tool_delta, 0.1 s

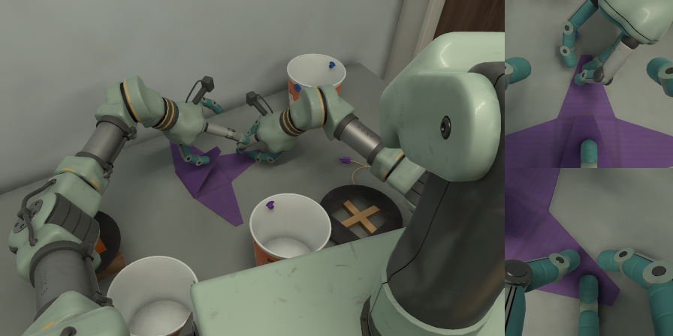R 6 771 813, -57 76 30, 74 32 59, 19, tips 0 -18 147, 15 9 146, -14 8 146. L -51 691 765, 63 67 39, 74 -37 -56, 110, tips 0 63 146, 55 -32 146, -55 -31 147. Base. Camera 1594, 1 72 70, 100 -2 0

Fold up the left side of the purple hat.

R494503506500499500517t500500500i500500500m478513506 L482488512500500500501t500500500i500500500m499499501 B500500500
